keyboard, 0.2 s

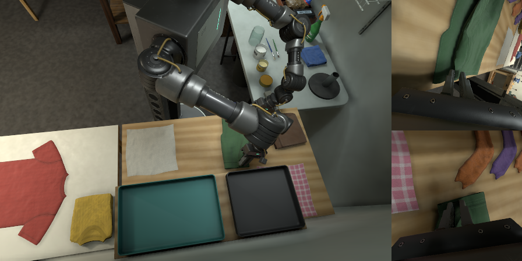R 285 995 243, -35 86 -38, -92 -40 -5, 15. L 337 995 507, -64 74 -21, -75 -66 -4, 13. Base. Camera 1831, 4 92 38, 100 -5 0

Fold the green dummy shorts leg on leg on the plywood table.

R> d1 z13 L> d2 z12
